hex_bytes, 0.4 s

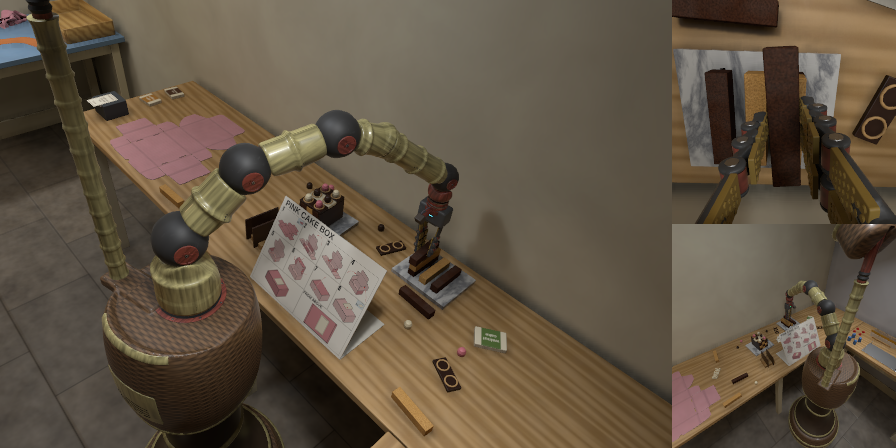R 363 1089 1175, -1 100 0, -74 -1 68, 28. Base. Camera 1222, 4 65 76, 100 -7 0

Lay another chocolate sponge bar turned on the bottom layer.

7B16868BD7F98078BECA1800800800
